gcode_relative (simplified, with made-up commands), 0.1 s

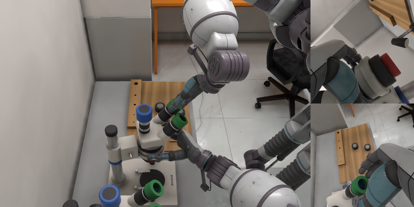R 543 163 1193, 65 14 -74, -36 -80 -47, 57, tips 21 19 153, 34 97 155, 9 97 155. L 621 214 1066, 99 -3 10, 4 100 0, 107, tips 21 6 153, 34 -121 155, 9 -122 155. Base. Camera 618 868 1893, 0 -71 -70, -100 1 0

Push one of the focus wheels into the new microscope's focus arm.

T1 G91 G1 X-6.0 Y-1.9 Z7.0 A0.0 B0.0 C0.0 S57.2
T2 G91 G1 X-11.0 Y0.1 Z-1.0 A0.0 B0.0 C0.0 S96.3
T2 M100 (thumb) 0.0 -4.0 0.0
T2 M100 (index) 0.0 4.1 0.0
T2 M100 (middle) 0.0 3.0 0.0
